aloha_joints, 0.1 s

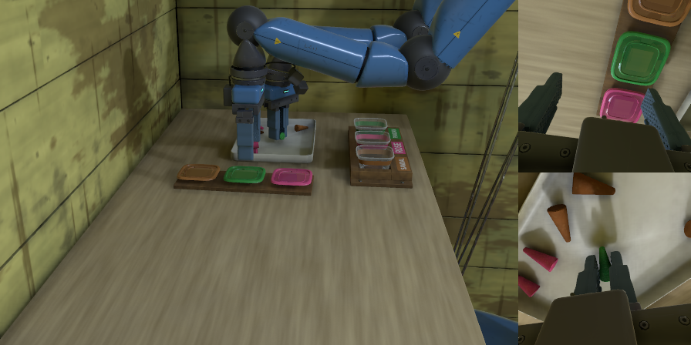R joints -14 25 70 0 -95 53, 572 -89 28, 0 0 -100, -62 -79 0, 16. L joints 0 29 79 0 -107 0, 600 215 106, 0 0 -100, 0 -100 0, 94. Torso joints 729. Base. Camera 444 1363 520, 11 -92 -38, -99 -12 -1
[0.001, 0.498, 1.373, 0.004, -1.872, -0.004, 1.00, -0.252, 0.443, 1.215, -0.002, -1.660, 0.917, 0.17, 0.729, 0.000, 0.000, 0.000]

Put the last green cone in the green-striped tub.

[0.001, 0.496, 1.379, 0.004, -1.874, -0.004, 1.00, -0.263, 0.365, 1.426, -0.009, -1.776, 0.892, 0.15, 0.729, 0.000, 0.000, 0.000]
